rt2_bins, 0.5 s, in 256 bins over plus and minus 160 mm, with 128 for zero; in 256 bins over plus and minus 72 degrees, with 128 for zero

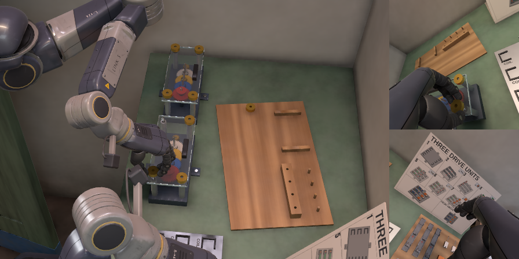R 491 -241 305, 0 0 -100, 100 0 0, 96, tips 15 -12 123, 21 106 124, 4 106 125, -13 107 122, -28 104 102. L 377 111 116, 0 0 -100, -95 -30 0, 17, tips 15 -30 124, 24 -62 126, 6 -63 125, -10 -43 56, -22 -42 51. Base. Camera 523 -634 1166, -5 64 -77, 100 9 1

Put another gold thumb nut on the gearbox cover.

0 128 128 128 128 128 128 0 128 128 128 128 128 128 128 128 128 128 128 128 128 128 128 128 127 123 128 128 128 248 128 128 128 128 128 128 128 128 128 128 128 128 128 128 128 128 128 128
